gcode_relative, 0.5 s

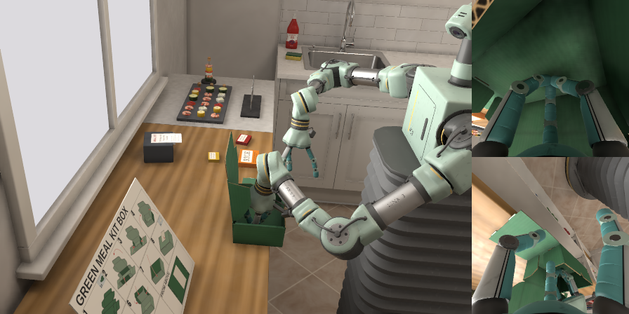R 411 -201 962, 6 16 -98, -39 91 13, 91, tips 0 -17 147, 71 41 147, -53 31 147. L 528 33 899, 14 -21 -97, 4 98 -21, 1, tips 0 8 146, 7 -2 147, -9 -5 147. Base. Camera 535 1204 1765, 4 -88 -48, -100 -8 5

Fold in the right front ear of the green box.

T1 G91 G1 X10.1 Y-99.9 Z-55.9 A13.2 B-3.0 C-0.5 S93.5
T1 M100 (middle) -1.2 0.1 -0.4
T2 G91 G1 X0.1 Y-0.3 Z-0.1 A0.0 B0.0 C0.0 S15.9
